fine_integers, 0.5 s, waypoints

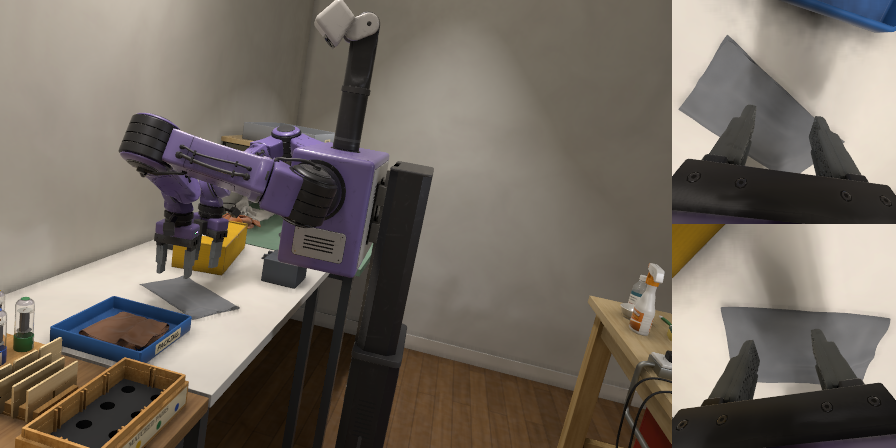R 403 -110 87, 2 3 -100, -96 27 -1, 58. L 422 20 88, -1 -3 -100, 100 5 -1, 60. Base. Camera -146 1205 554, 15 -96 -22, -97 -19 17
40346,-10959,8661,-18749,24795,197,5796,42242,2015,8826,21622,22626,-464,5963,0,0,0

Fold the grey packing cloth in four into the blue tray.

37290,-10606,8639,-15183,26976,384,5935,43927,951,8808,26608,16296,-644,6263,3,0,-4
